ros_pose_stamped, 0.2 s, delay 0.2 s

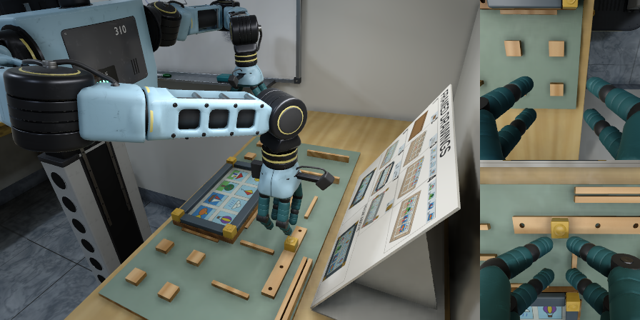R 541 -68 80, 0 0 -100, 1 -100 0, 12, tips 18 -14 131, 19 14 131, -19 14 131, -19 -14 131. L 313 268 148, 0 0 -100, -100 1 0, 50, tips 19 33 131, 19 -33 131, -19 -33 131, -19 33 131. Base. Camera 720 -497 492, -44 74 -50, 88 47 -9
right_pose: {position: {x: 0.5411, y: -0.0675, z: 0.0802}, orientation: {x: -1.000, y: -0.003, z: 0.002, w: 0.001}}
right_gripper: {position: 0.0120}
right_thumb: {thumb_x: 0.0185, thumb_y: -0.0142, thumb_z: 0.1312}
right_index: {index_x: 0.0186, index_y: 0.0140, index_z: 0.1313}
right_middle: {middle_x: -0.0186, middle_y: 0.0136, middle_z: 0.1311}
right_ring: {ring_x: -0.0186, ring_y: -0.0139, ring_z: 0.1312}
left_pose: {position: {x: 0.3129, y: 0.2679, z: 0.1477}, orientation: {x: 0.705, y: -0.709, z: 0.001, w: 0.000}}
left_gripper: {position: 0.0498}
left_thumb: {thumb_x: 0.0185, thumb_y: 0.0329, thumb_z: 0.1312}
left_index: {index_x: 0.0186, index_y: -0.0332, index_z: 0.1311}
left_middle: {middle_x: -0.0186, middle_y: -0.0327, middle_z: 0.1313}
left_ring: {ring_x: -0.0186, ring_y: 0.0332, ring_z: 0.1310}
base: {forward: 0.0000, left: 0.0000, turn_left: 0.000}

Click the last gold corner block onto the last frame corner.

right_pose: {position: {x: 0.5429, y: -0.0675, z: 0.0558}, orientation: {x: -1.000, y: -0.003, z: 0.001, w: 0.001}}
right_gripper: {position: 0.0124}
right_thumb: {thumb_x: 0.0185, thumb_y: -0.0139, thumb_z: 0.1313}
right_index: {index_x: 0.0186, index_y: 0.0139, index_z: 0.1313}
right_middle: {middle_x: -0.0186, middle_y: 0.0134, middle_z: 0.1313}
right_ring: {ring_x: -0.0186, ring_y: -0.0140, ring_z: 0.1312}
left_pose: {position: {x: 0.3133, y: 0.2681, z: 0.1474}, orientation: {x: 0.705, y: -0.709, z: 0.001, w: 0.000}}
left_gripper: {position: 0.0501}
left_thumb: {thumb_x: 0.0185, thumb_y: 0.0329, thumb_z: 0.1315}
left_index: {index_x: 0.0186, index_y: -0.0331, index_z: 0.1316}
left_middle: {middle_x: -0.0186, middle_y: -0.0328, middle_z: 0.1312}
left_ring: {ring_x: -0.0186, ring_y: 0.0333, ring_z: 0.1309}
base: {forward: -0.0002, left: -0.0001, turn_left: 0.000}
